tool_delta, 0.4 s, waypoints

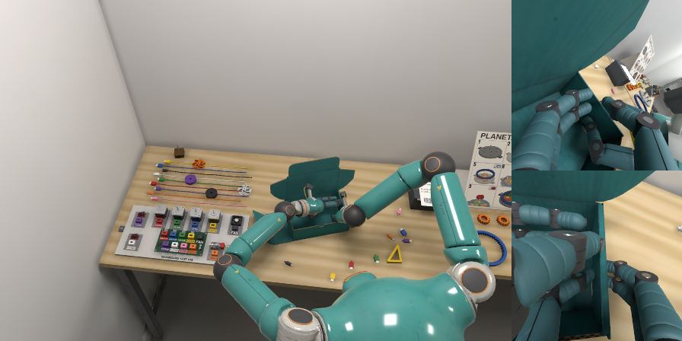R 285 1368 948, 2 81 59, 96 -18 21, 3, tips 0 -9 142, 12 12 144, -12 10 144. L 254 1316 969, 84 35 42, 53 -66 -53, 13, tips 0 16 146, 12 -14 146, -12 -15 146. Base. Camera 1406, -3 76 65, 100 3 0

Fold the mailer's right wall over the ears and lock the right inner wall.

R496499503500499500497t500519490i500475486m500485493 L498501513493506498499t500500500i500500500m500501500 B500500500
